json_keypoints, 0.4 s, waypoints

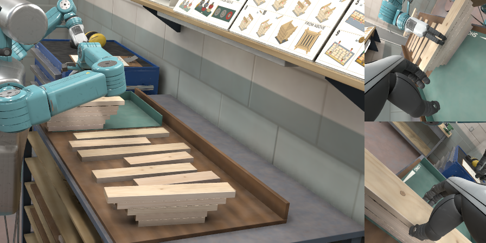R 388 234 120, 0 0 -100, 0 100 0, 51, tips 15 13 125, 22 79 125, 4 80 125. L 478 444 215, 34 0 -94, 0 100 0, 40, tips 15 -19 124, 21 -74 125, 4 -75 125. Base. Camera -123 -1660 696, 42 85 -31, 90 -42 10
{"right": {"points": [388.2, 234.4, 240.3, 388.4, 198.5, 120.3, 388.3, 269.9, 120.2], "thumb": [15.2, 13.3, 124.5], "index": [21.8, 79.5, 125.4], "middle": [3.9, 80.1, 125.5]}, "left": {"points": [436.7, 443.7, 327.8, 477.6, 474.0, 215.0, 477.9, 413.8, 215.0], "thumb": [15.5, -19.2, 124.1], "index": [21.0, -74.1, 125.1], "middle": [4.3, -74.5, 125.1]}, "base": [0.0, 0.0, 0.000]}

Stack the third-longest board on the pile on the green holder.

{"right": {"points": [388.9, 234.2, 238.9, 389.2, 204.8, 118.9, 389.1, 263.0, 118.8], "thumb": [15.2, 14.3, 124.5], "index": [21.8, 78.5, 125.4], "middle": [3.9, 79.1, 125.5]}, "left": {"points": [437.0, 443.6, 327.3, 477.9, 473.9, 214.5, 478.2, 413.5, 214.5], "thumb": [15.6, -18.8, 124.2], "index": [21.0, -74.2, 125.1], "middle": [4.3, -74.7, 125.1]}, "base": [0.1, 0.0, 0.000]}
